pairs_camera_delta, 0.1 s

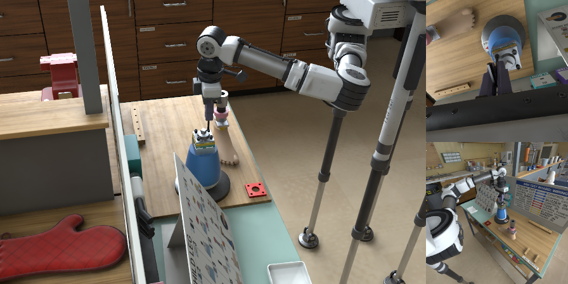R -11 -76 1395, -3 78 63, 12 62 -77, 4. Base. Camera 1865, 3 -79 -62

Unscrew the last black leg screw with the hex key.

position x=+0 y=+4 z=+3 rotation rx=+0.3 ry=-8.8 rz=-7.0 grip=-4 | base forward=+0 left=+0 turn_left=+0.0
